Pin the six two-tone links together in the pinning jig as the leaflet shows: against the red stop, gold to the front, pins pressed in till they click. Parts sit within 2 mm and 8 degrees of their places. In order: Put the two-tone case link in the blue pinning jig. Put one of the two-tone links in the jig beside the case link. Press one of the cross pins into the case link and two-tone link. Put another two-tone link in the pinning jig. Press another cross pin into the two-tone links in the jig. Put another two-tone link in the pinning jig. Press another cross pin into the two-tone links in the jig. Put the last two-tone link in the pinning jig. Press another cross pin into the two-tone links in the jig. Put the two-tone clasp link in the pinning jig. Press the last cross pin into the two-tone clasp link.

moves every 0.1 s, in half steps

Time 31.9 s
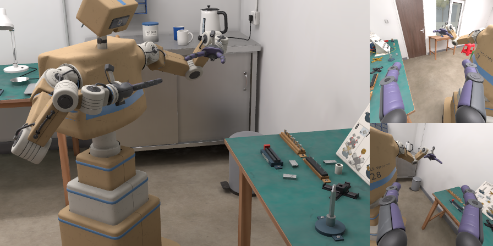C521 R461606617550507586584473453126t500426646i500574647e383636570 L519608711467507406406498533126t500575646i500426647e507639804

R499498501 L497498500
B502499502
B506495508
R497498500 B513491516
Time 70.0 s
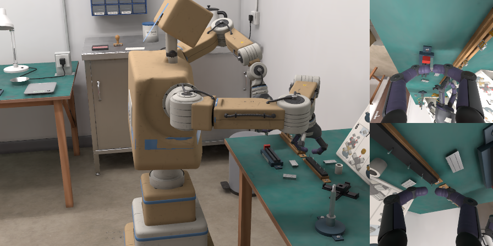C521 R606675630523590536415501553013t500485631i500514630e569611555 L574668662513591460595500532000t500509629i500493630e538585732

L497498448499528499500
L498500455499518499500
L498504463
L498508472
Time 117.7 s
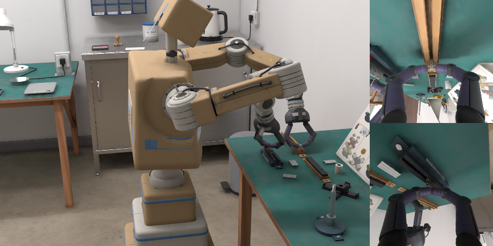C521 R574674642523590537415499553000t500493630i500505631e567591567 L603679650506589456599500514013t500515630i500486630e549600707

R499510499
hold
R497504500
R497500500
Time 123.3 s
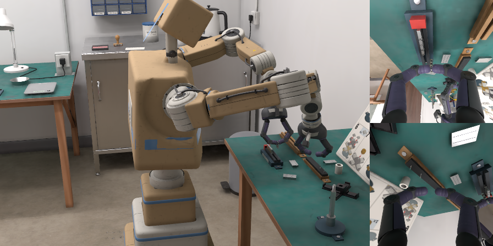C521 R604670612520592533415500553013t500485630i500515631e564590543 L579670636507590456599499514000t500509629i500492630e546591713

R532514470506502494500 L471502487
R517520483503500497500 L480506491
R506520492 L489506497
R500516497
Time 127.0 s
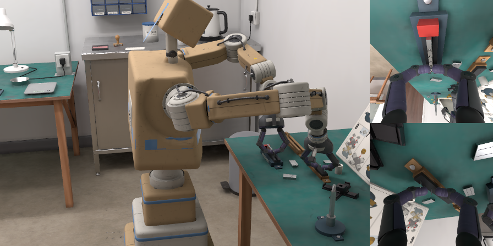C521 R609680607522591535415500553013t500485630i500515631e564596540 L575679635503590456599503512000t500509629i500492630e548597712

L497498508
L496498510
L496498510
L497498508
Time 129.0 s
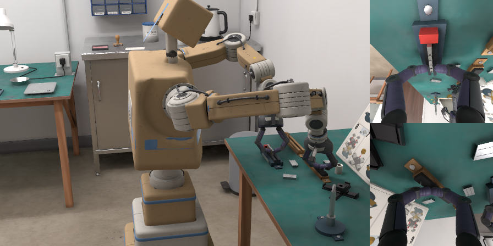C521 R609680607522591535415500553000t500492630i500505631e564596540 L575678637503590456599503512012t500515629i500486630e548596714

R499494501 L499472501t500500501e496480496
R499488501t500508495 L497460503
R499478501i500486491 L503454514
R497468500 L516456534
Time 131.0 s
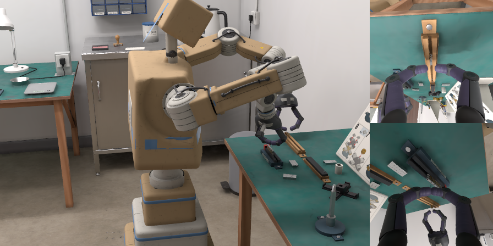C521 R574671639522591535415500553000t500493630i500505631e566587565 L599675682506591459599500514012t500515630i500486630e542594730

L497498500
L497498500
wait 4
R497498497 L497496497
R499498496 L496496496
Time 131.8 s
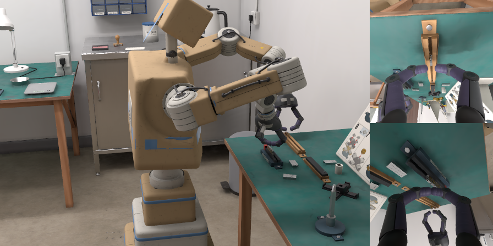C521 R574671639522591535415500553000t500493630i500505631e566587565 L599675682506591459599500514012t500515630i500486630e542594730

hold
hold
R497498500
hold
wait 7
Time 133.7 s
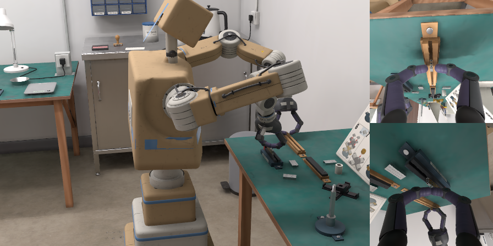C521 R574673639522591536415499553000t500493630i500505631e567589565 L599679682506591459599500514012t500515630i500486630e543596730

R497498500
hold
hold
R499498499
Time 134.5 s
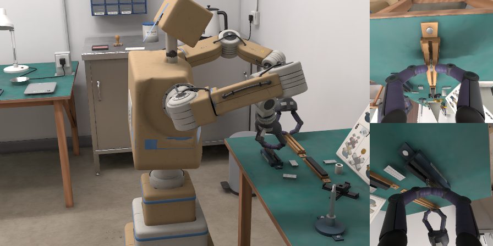C521 R574674639522591536415499553000t500493630i500505631e567590565 L599679681506591459599500514012t500515630i500486630e543596730

R497510497
R497510497
hold
R497500500
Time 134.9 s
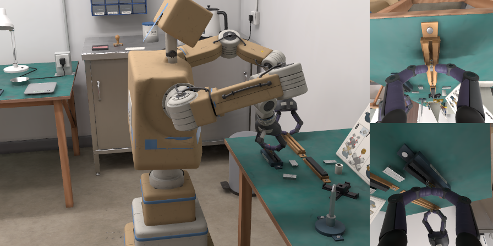C521 R574676639522591536415499553000t500493630i500505631e567591565 L599679681506591459599500514012t500515630i500486630e543596730

R497498500
hold
R499498499
hold
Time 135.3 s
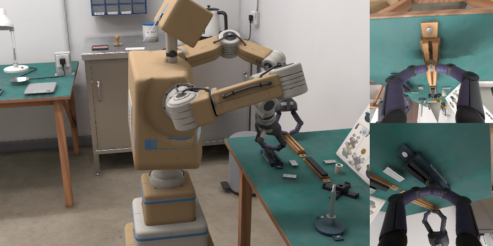C521 R574676639522591536415499553000t500493630i500505631e567591565 L599679681506591459599500514012t500515630i500486630e543596730

hold
Rt500507496i500490494 Lt500495500i500505501
Rt500502499i500496498
Rt500499500i500501500 Lt500495500i500505500
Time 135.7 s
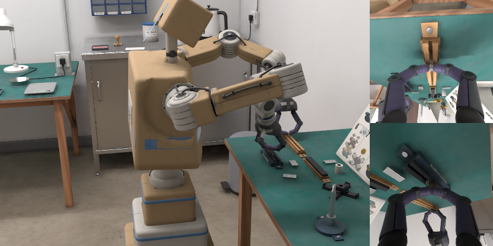C521 R574676639522591536415499553000t500493630i500505631e567591565 L599679681506591459599500514004t500510630i500490631e543596730

Rt500496500i500503500 Lt500496500i500506500
Rt500494500i500506500 Lt500501499i500501499
Rt500491500i500509500 Lt500497497i500508495
Rt500491501 Lt500492493i500514489
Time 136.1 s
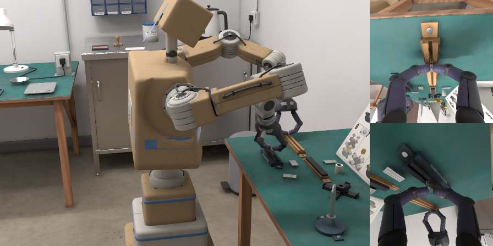C521 R574676639522591536415499553009t500486629i500512631e567591565 L599679682506591459599500514001t500510629i500492630e543596730

Rt500492501 Lt500488492i500518487
Lt500489493i500517489
Rt500500501 Li500518489
R497496500t500504500
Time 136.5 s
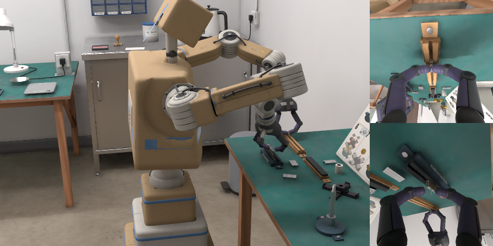C521 R574676639522591536415499553017t500481630i500515631e567591565 L599679681506591459599500514000t500509629i500492630e543596730

R497486500494500503500 L499494499
R497476500489500505500 L499490499t500489493i500518488
R497474500483500511500 L499484499
R497476503477500514500t500501500 L499478501
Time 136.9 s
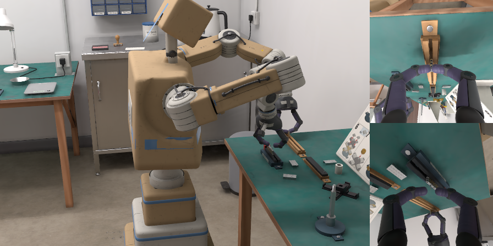C521 R574672639518594529415500553014t500484630i500515631e566587569 L599678681506591459599500514000t500509629i500492630e543595730

R493482510473500515500 L499476501
R487490515474500514500 L497476500
R487498512479500512500 L496480498
R491504505486500508500 L496482498
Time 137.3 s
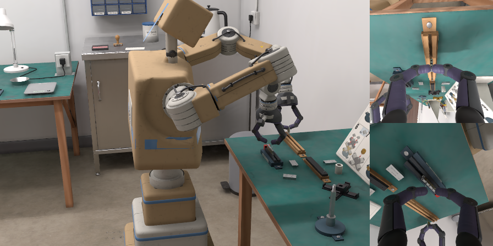C521 R572671642507599511415500553013t500485630i500515631e562584581 L599673682506591459599500514000t500509629i500492630e542593730

R496510501493500504500 L497486497
R497512497 L497490497
R499512496
R497512497
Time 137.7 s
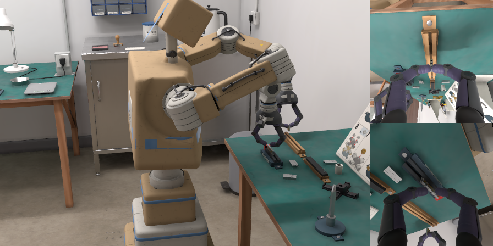C521 R572673641506599509415500553013t500486629i500515631e562585584 L599672682506591459599500514000t500509629i500492630e542592730

R497514500
R497516500e501508504
R497518500
R496518501t500498504
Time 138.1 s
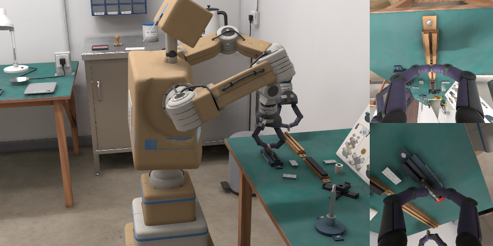C521 R572675641507599509415501553011t500487626i500515631e562586585 L599672682506591459599500514000t500509629i500492630e542592730

R494516500t500497505
Rt500496506
hold
Rt500496506
hold
Rt500496506
Rt500495506
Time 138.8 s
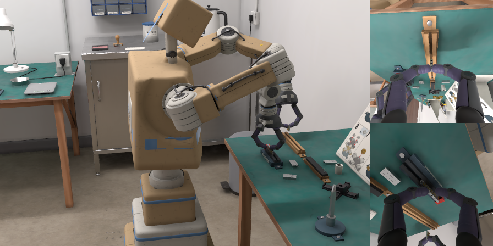C521 R572676642506599509415501553012t500486629i500515631e562587585 L599672682506591459599500514000t500509629i500492630e542592730

R497500500 L496492493
R497490497 L492488486
R502476493 L485488473
R509464486t500497502 L480490459e502488487
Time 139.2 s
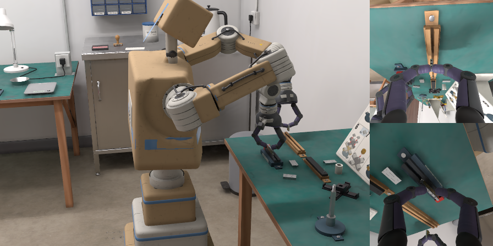C521 R572674641506599509415501553016t500482634i500515631e562585584 L598671679506591459599500514000t500509629i500492630e542591730

R525466468504500499500t500501498 L473492443e505490482
R542480449507500496500t500503496 L466496430
R557492432513500493500 L461498418
R564496425514500492500 L458498410
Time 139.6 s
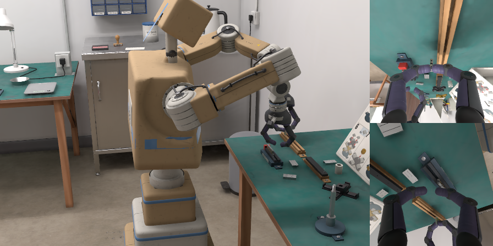C521 R581670632509599514415500553014t500484631i500515631e564583572 L592670665506591459599500514000t500509629i500492630e543590726

R567496422516500490500t500501499 L455496404
R568498421514500489500 L454496406
R567498422514500489500e494514406 L457496414
R565498427516500490500e488514415 L462498423
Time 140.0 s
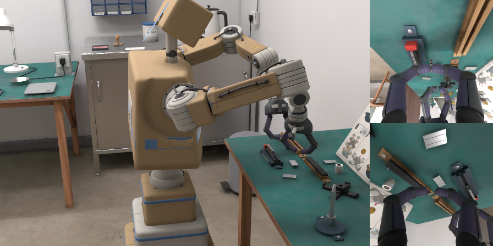C521 R595670616515596525415500553013t500485630i500515631e564586551 L582670646506591459599500514000t500509629i500492630e545590717

R560496432516500490500 L469498436
R552498439513500490500 L471498447
R544504450509502492500 L477500458
R533512463504502496500 L482502470
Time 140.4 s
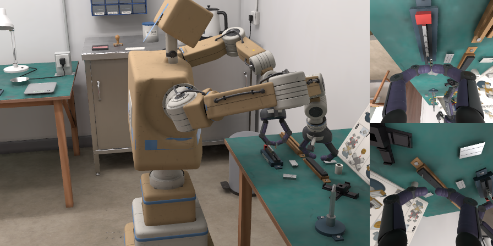C521 R606670604520592533415500553013t500485630i500515631e561590537 L577670635506591459599500514000t500509629i500492630e547590709

R520520478 L489504483
R507522490501500499500 L493504493
R501516499 L496502498
R499510501
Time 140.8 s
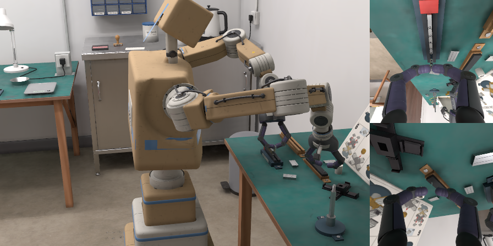C521 R610675599522591535415500553013t500485630i500515631e561593535 L576672631506591459599500514000t500509629i500492630e547591707

hold
hold
hold
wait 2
R496496504 L498498504
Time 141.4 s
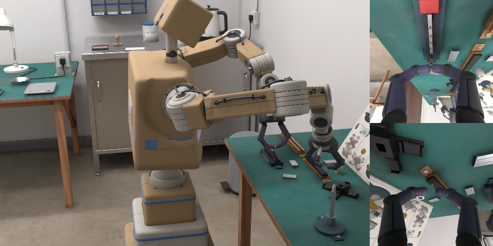C521 R611675599522591535415500553013t500485630i500515631e561594535 L576672631506591459599500514000t500509629i500492630e547591707

hold
L498498504
hold
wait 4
R499504501 L496506501498502504500
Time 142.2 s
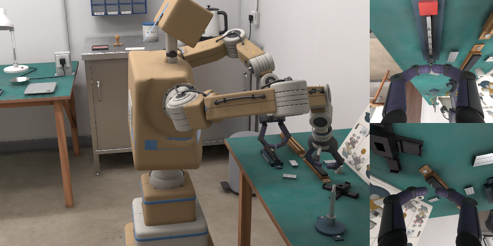C521 R610675600522591535415500553013t500485630i500515631e561594535 L576672631506591459599500514000t500509629i500492630e547591708

R497510500 L497512503498504507500
R497514500 L497516503
R496514501 L499514501
R497512503 L497512500
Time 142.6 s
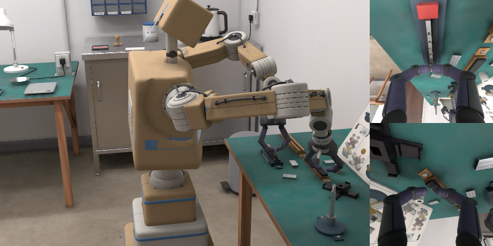C521 R610678600522591535415500553013t500485630i500515631e562595535 L576675631502591458599503512000t500509629i500492630e548594707

R497506503 L497512503
R499502501 L497512503
L497510503
L498506504
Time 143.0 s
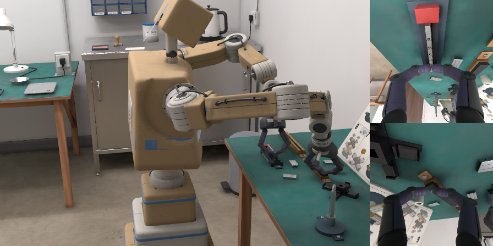C521 R610680600522591535415500553013t500485630i500515631e562596535 L576678632502591458599503513000t500509629i500492630e548596707

L497500508
L496498510
L496498510
L496498510
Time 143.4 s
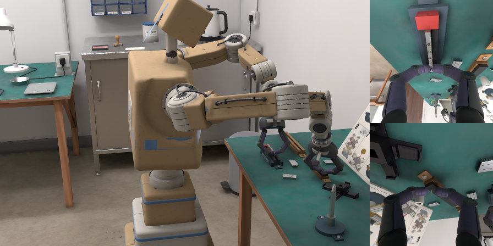C521 R610680600522591535415500553013t500485630i500515631e562596535 L576678633503591458599503513000t500509629i500492630e548596709

L496498510
hold
hold
hold
Rt500505500i500495500 Lt500494497i500510495
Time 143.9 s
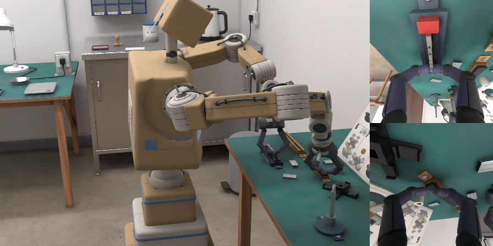C521 R610680600522591535415500553013t500485630i500515631e562596535 L575678634502591458599503513000t500509629i500492630e548596710

Lt500500499i500501500
Ri500495500 Lt500502500i500498500
Rt500503500i500495500 Lt500504500i500496500
Rt500503500i500495500 Lt500511500i500489499
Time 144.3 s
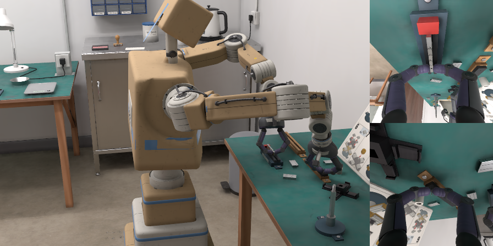C521 R610680600522591535415500553002t500490630i500509631e562596535 L575679634502591458599503513006t500512629i500490630e548596710

Rt500504500i500495500 Lt500515502i500484500
Rt500504500 Lt500510501i500488500
Rt500501499i500497498 Li500494501
Rt500503497i500493495 Li500499500
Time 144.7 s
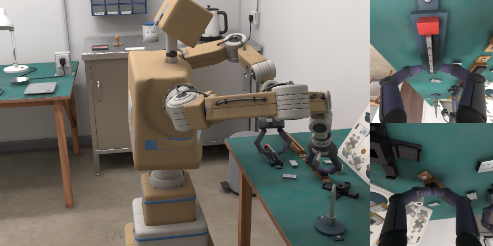C521 R610680600522591535415500553000t500493630i500506631e562596535 L575679634502591458599503513031t500524630i500477631e548596710

Rt500506495i500488492
Rt500507495i500487491
hold
L499492501
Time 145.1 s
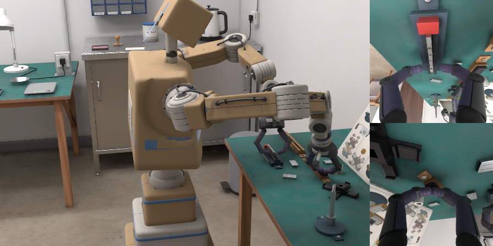C521 R610680600522591535415500553000t500493630i500506631e562596535 L575679634502591458599503513030t500524630i500477630e548596710

L499486501
R497492500 L497474503
R497486500 L497462503e494476500
R497476500 L496450510e490464504
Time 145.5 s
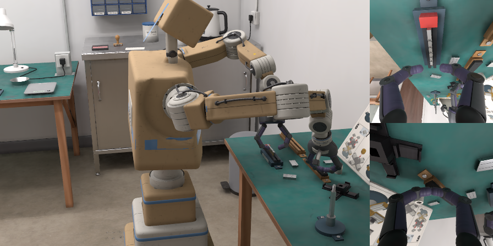C521 R610678600522591535415500553000t500493630i500506631e562596535 L575673634503591458599503513030t500524630i500477630e547593710

R499466501 L492440521
R493456507 L488444542501500499500
R484448515 L483452566
R465454533t500505497i500490494 L481462579501500499500
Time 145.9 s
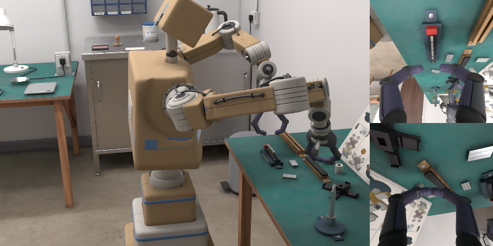C521 R608669602522591535415500553000t500493630i500506631e561591535 L573662644504591459599502513030t500524630i500477630e543585718

R445472555t500503498i500493496 L481470579501498499500
R432490568e509482538 L483476566501498499500
R428496572 L485480553
R426498573 L489484541503500500500
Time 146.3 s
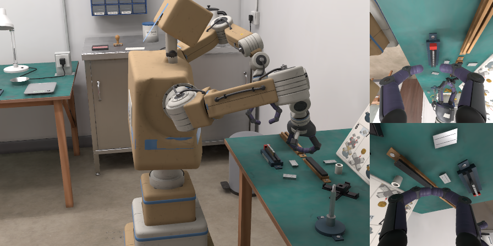C521 R597668614522591535415501553000t500493630i500506631e562587541 L571658657506591459599500514030t500524630i500477630e537582731

R426498570 L492490527
R428498569 L494492517
R433498564 L495494513
R442500555
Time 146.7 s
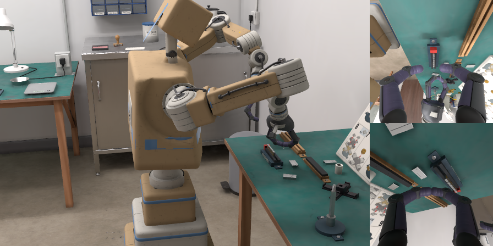C521 R581668630522591535415500553000t500493630i500506631e564585553 L570657661505592460599500514030t500524630i500477630e535581734

R452502546
R467506532
R477512519
R487514510e502506517
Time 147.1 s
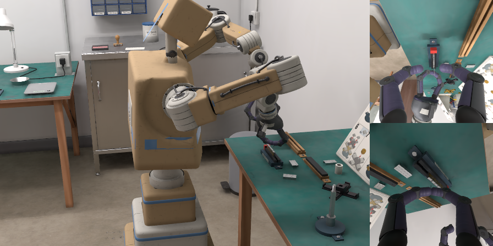C521 R575670636522591535415500553000t500493630i500506631e565586562 L570657661505592460599500514030t500524630i500477630e535581734

R494512503
R497506500
hold
R499498499
hold
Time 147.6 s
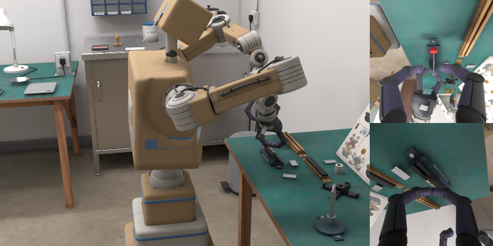C521 R574672636522591535415500553000t500493630i500506631e566586563 L570657661505592460599500514030t500524630i500477630e535581734

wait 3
R500498497 L497498497
hold
R497498497
hold
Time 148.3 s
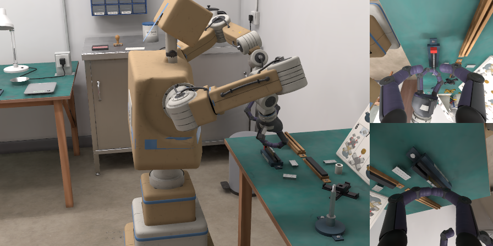C521 R575672636522591535415500553000t500493630i500506631e566586563 L570657661505592460599500514030t500524630i500477630e536581734

hold
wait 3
R499500501503500500500
R499502501
R500504500503500500500
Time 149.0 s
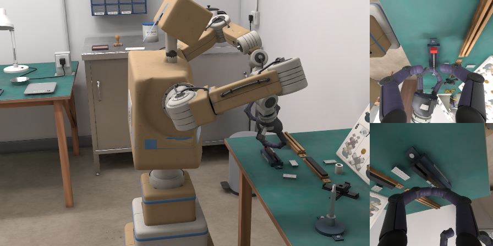C521 R575672636522591536415499553000t500493630i500506631e566587562 L570657661505592460599500514030t500524630i500477630e536581734

R499502499
R499504499
R497504500
hold
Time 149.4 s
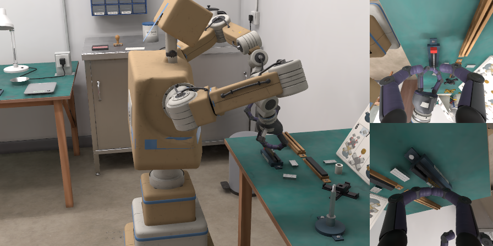C521 R575674636522591536415499553000t500493630i500506631e566588562 L570657661505592460599500514030t500524630i500477630e536581734

hold
hold
R499502499
R499508499
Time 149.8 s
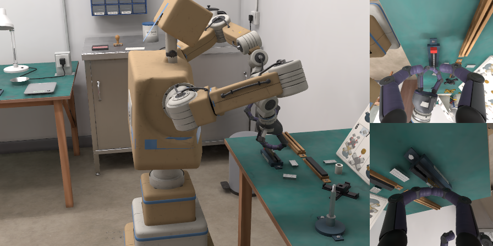C521 R575674636522591536415499553000t500493630i500506631e566589562 L570657661505592460599500514030t500524630i500477630e536581734

R497512497
R497510497
R497508497t500504498i500492496
R499504499t500505497i500491495
